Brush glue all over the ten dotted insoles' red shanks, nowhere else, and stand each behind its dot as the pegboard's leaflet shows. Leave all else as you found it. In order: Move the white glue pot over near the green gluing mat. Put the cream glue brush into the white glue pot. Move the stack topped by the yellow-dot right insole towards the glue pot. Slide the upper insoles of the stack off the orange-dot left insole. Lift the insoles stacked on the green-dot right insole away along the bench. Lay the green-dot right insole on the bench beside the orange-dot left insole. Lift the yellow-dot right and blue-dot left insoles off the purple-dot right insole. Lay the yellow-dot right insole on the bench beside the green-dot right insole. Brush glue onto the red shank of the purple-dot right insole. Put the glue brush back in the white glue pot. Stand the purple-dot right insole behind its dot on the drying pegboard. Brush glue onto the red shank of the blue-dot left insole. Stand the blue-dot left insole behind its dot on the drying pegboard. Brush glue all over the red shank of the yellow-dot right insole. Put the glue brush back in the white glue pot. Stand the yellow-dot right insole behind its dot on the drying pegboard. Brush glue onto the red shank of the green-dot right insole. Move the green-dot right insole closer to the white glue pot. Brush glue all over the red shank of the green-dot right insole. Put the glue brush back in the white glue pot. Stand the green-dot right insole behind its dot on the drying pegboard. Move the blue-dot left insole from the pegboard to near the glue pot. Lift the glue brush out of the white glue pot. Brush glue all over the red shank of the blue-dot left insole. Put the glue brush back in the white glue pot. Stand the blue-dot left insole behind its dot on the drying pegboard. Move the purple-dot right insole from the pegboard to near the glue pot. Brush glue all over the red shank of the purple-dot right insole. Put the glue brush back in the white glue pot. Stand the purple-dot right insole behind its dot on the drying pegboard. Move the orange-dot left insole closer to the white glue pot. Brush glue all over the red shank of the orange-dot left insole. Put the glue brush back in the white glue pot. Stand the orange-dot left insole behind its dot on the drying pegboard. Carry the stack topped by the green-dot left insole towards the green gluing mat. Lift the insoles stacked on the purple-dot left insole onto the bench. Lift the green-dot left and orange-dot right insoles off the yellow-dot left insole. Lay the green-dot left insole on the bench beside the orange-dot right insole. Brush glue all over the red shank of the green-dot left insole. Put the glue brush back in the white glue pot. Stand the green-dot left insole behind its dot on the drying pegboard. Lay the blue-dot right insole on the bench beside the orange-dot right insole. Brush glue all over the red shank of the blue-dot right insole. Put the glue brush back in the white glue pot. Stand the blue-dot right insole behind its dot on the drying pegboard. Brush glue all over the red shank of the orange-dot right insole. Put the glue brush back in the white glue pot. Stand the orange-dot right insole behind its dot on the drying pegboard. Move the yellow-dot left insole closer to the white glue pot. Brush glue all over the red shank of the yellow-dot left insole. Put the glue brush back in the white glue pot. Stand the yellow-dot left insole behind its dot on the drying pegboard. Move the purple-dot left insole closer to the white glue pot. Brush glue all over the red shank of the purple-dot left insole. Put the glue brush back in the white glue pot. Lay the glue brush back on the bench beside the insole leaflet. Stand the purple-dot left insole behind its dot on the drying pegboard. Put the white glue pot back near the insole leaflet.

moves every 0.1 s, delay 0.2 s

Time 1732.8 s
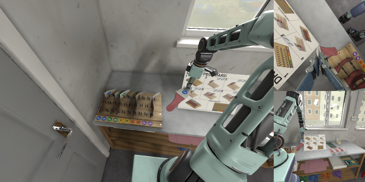C549 R584635370500600500452500412003e577521294 E506549

B501480500
B501477500
B500475500
B500473500
